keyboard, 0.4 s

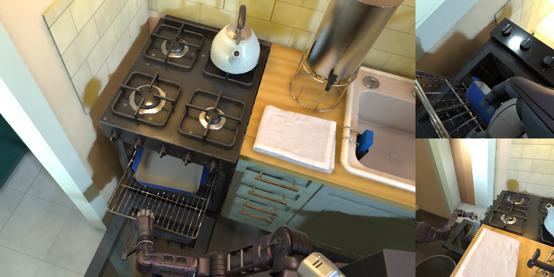R -168 1271 389, -5 84 55, -15 -55 82, 35, tips 13 15 104, 17 64 106, 3 61 105, -11 62 102, -23 61 92. Camera 1869, 6 85 52, 100 -7 0

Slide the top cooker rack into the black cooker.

> a23 f51 s25 k4 q1 j1 x14 thumb -1 5 0 index 0 -8 0 middle 0 -6 0 ring 0 -6 0 little 0 -6 0
